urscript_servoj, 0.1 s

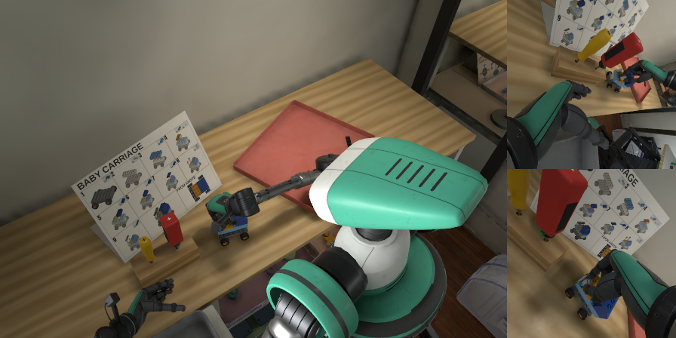R joints 67 6 -70 102 22 -102 72, 465 104 110, 1 0 -100, 100 3 1, 3, tips 15 33 124, 16 57 126, 7 45 63, -10 43 56, -22 42 50. L joints 1 47 25 93 109 -99 22, 376 345 121, -41 -87 -27, -85 27 45, 96, tips 15 12 123, 21 -106 124, 4 -106 125, -13 -107 122, -28 -104 102. Torso joints 216. Base. Camera -112 535 1225, 45 -45 -77, -71 -70 0
servoj([1.1651, 0.1017, -1.2214, 1.7874, 0.3800, -1.7867, 1.2631]) # right
rq_move(246) # right
set_thumb([0.015, 0.033, 0.124]) # right
set_index([0.016, 0.057, 0.126]) # right
set_middle([0.007, 0.045, 0.063]) # right
set_ring([-0.010, 0.043, 0.056]) # right
set_little([-0.022, 0.042, 0.050]) # right
servoj([0.0153, 0.8149, 0.4402, 1.6179, 1.8977, -1.7220, 0.3905]) # left
rq_move(0) # left
set_thumb([0.015, 0.012, 0.123]) # left
set_index([0.021, -0.106, 0.124]) # left
set_middle([0.004, -0.106, 0.125]) # left
set_ring([-0.013, -0.107, 0.122]) # left
set_little([-0.028, -0.104, 0.102]) # left
set_torso([0.216])
set_base([0.000, 0.000, 0.0000])

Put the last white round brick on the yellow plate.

servoj([1.1619, 0.1049, -1.2309, 1.7911, 0.3658, -1.7799, 1.2688]) # right
rq_move(255) # right
set_thumb([0.017, 0.051, 0.118]) # right
set_index([0.019, 0.039, 0.119]) # right
set_middle([0.007, 0.044, 0.064]) # right
set_ring([-0.010, 0.042, 0.056]) # right
set_little([-0.021, 0.042, 0.050]) # right
set_base([0.000, 0.000, 0.0002])
